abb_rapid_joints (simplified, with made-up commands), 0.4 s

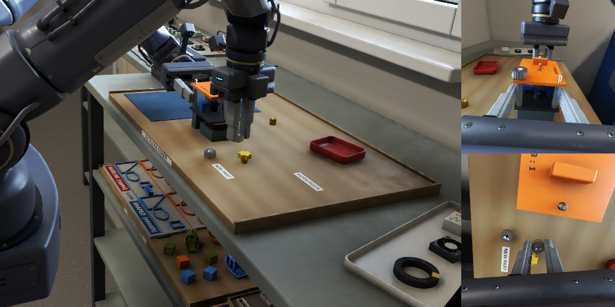R joints -3 49 32 85 -45 69 -54, 502 -38 57, 0 0 -100, 97 25 0, 19. L joints 21 51 3 87 56 80 41, 510 116 81, 0 -99 -13, -100 0 0, 65. Torso joints 410. Camera 37 -844 405, 45 80 -39, 88 -46 8
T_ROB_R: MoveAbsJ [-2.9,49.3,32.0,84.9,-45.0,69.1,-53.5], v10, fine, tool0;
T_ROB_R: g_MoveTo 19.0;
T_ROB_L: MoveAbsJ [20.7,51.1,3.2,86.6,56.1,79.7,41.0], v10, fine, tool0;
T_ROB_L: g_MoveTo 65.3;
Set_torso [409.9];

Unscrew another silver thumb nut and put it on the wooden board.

T_ROB_R: MoveAbsJ [-4.0,50.6,27.9,86.3,-44.5,64.7,-39.9], v80, fine, tool0;
T_ROB_R: g_MoveTo 0.1;
T_ROB_L: MoveAbsJ [20.6,51.1,3.1,86.6,56.0,79.4,40.8], v10, fine, tool0;
T_ROB_L: g_MoveTo 55.4;
